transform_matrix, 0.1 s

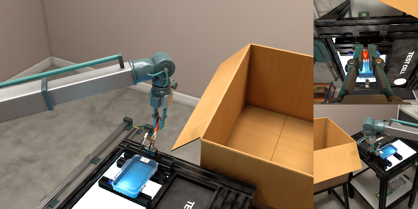R 737 616 160, 0 -8 -100, 100 0 0, 9. Camera 1198 -271 911, -39 73 -56, 88 47 1
matrix: 0.000 1.000 0.000 0.737 0.996 -0.001 -0.084 0.616 -0.084 0.000 -0.996 0.160; gripper: 0.009

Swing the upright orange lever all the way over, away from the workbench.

matrix: 0.000 1.000 -0.003 0.736 0.968 -0.001 -0.251 0.626 -0.251 -0.003 -0.968 0.145; gripper: 0.000
